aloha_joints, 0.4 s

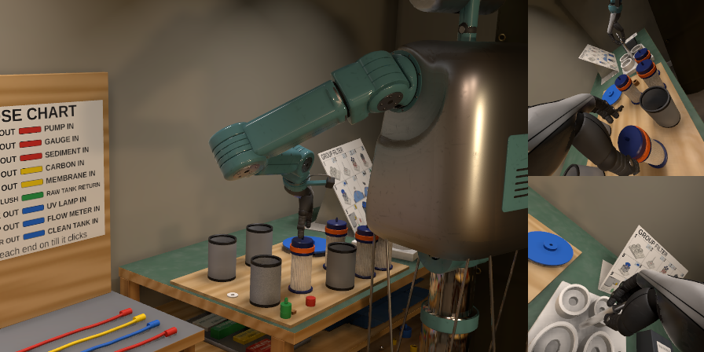R joints 22 40 -22 91 34 -61 16, 513 -345 171, -1 -1 -100, 100 6 -1, 10, tips 15 34 123, 24 59 124, 6 58 124. L joints 45 53 -77 121 36 -49 30, 365 139 174, 0 0 -100, -71 70 0, 77, tips 15 -1 124, 24 -92 125, 6 -93 125. Torso joints 487. Base. Camera -934 1183 658, 80 -56 -21, -57 -82 3
[0.785, 0.930, -1.352, 2.109, 0.625, -0.852, 0.527, 0.80, 0.015, -0.001, 0.124, 0.024, -0.092, 0.125, 0.006, -0.093, 0.125, 0.388, 0.701, -0.377, 1.586, 0.601, -1.072, 0.272, 0.10, 0.015, 0.034, 0.123, 0.024, 0.059, 0.124, 0.006, 0.058, 0.124, 0.487, 0.000, 0.000, 0.000]

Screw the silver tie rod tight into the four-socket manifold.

[0.785, 0.929, -1.352, 2.108, 0.626, -0.853, 0.527, 0.80, 0.015, -0.001, 0.124, 0.024, -0.093, 0.125, 0.006, -0.093, 0.125, 0.615, 0.747, -0.497, 1.203, 1.356, -1.116, -0.905, 0.07, 0.013, 0.036, 0.122, 0.024, 0.059, 0.124, 0.006, 0.057, 0.123, 0.487, 0.000, 0.000, 0.000]
